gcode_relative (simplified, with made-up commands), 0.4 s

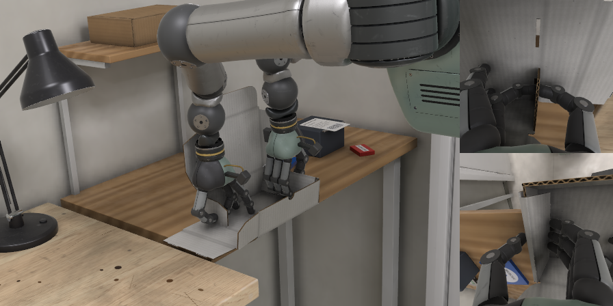R 545 -180 34, 5 -20 -98, 1 98 -20, 34, tips 0 -24 145, 23 30 147, 0 27 147, -23 26 147. L 586 28 10, 0 -5 -100, 5 100 -5, 0, tips 0 10 127, 23 -80 144, 0 -5 130, -23 -80 144. Base. Camera -353 1012 616, 64 -70 -32, -75 -66 -6

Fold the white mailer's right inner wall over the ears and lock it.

T1 G91 G1 X0.4 Y-12.8 Z45.8 A10.2 B0.0 C0.5 S30.3
T1 M100 (index) 0.0 -7.9 -0.5
T1 M100 (middle) 0.0 -4.3 0.0
T1 M100 (ring) 0.0 -2.1 -0.8
T2 G91 G1 X-0.2 Y-0.4 Z0.2
